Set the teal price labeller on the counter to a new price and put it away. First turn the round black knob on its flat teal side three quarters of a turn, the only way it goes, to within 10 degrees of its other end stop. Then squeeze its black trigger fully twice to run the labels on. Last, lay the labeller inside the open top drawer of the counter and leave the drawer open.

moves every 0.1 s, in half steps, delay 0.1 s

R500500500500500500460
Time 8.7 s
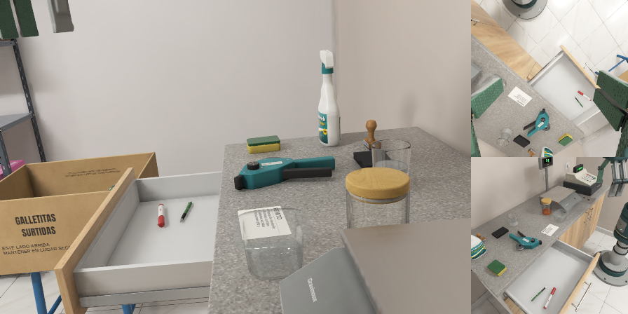C518 R420495425500600500430500571164e375390273

R506504506500504500460
R516510514500508500460
R532520529500516500500
R549528541500528500500
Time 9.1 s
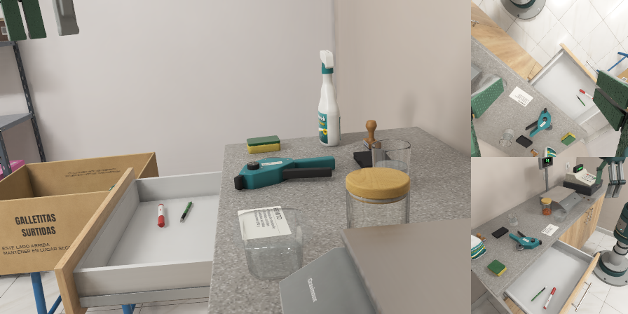C518 R423496428500600500433500574157e375390276

R563536554500534500472
R568540558501536498500
R571542562501536498500
R572540560501538498500
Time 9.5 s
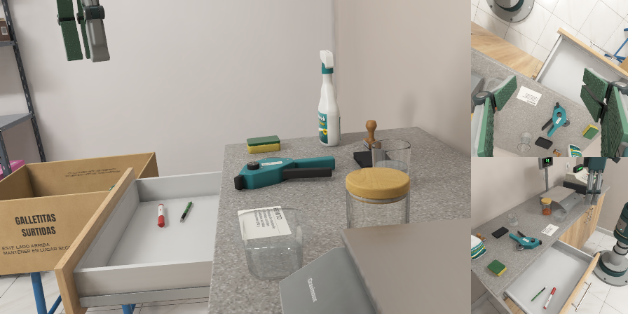C518 R437505439499600499455500589124e381391291

R572540560501538498500
R572540560503538497500
R571540562503536497500
R570540561501536496500
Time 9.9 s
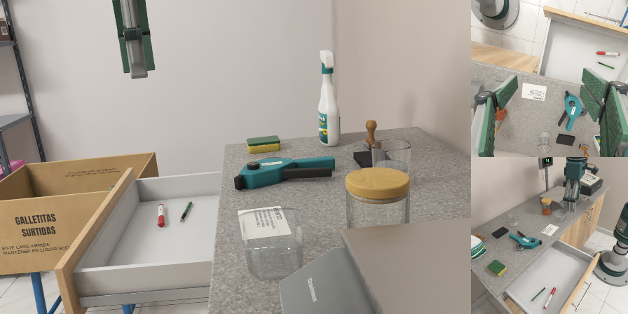C518 R453514452499600499483500599120e390395309

R571542562501538496500
R570540559503538497500
R572540560503538497500
R570542561501538496500
